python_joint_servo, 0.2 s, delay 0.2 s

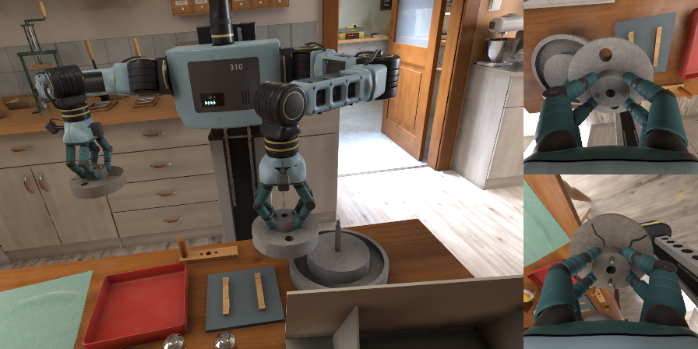R joints 108 98 -98 139 96 -98 -129, 309 -336 964, 0 0 -100, -98 18 0, 26, tips 19 -20 130, 19 22 131, -19 25 131, -19 -24 131. L joints 90 32 -88 84 -90 91 -40, 533 132 935, 1 -1 -100, -4 -100 1, 31, tips 20 23 130, 19 -24 131, -19 -23 131, -19 22 130. Torso joints 657. Base. Camera 1075 114 1288, -90 -3 -43, 0 100 -7
right.servo_j([1.893, 1.719, -1.714, 2.426, 1.669, -1.718, -2.246])
right.gripper.move(0.026)
right.move_thumb(0.019, -0.020, 0.130)
right.move_index(0.019, 0.022, 0.131)
right.move_middle(-0.019, 0.025, 0.131)
right.move_ring(-0.019, -0.024, 0.131)
left.servo_j([1.577, 0.559, -1.543, 1.468, -1.573, 1.587, -0.699])
left.gripper.move(0.031)
left.move_thumb(0.020, 0.023, 0.130)
left.move_index(0.019, -0.024, 0.131)
left.move_middle(-0.019, -0.023, 0.131)
left.move_ring(-0.019, 0.022, 0.130)
torso.move(0.657)
base.move(0.000, 0.000, 0.000)

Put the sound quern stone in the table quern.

right.servo_j([1.898, 1.720, -1.708, 2.427, 1.676, -1.725, -2.245])
right.gripper.move(0.011)
right.move_thumb(0.018, 0.004, 0.120)
right.move_index(0.022, -0.018, 0.109)
right.move_middle(-0.016, -0.016, 0.107)
right.move_ring(-0.017, 0.018, 0.105)
left.servo_j([1.637, 0.901, -1.490, 1.682, -1.523, 1.694, -0.873])
left.gripper.move(0.016)
left.move_thumb(0.019, -0.006, 0.117)
left.move_index(0.019, 0.017, 0.108)
left.move_middle(-0.019, 0.017, 0.107)
left.move_ring(-0.019, -0.017, 0.108)
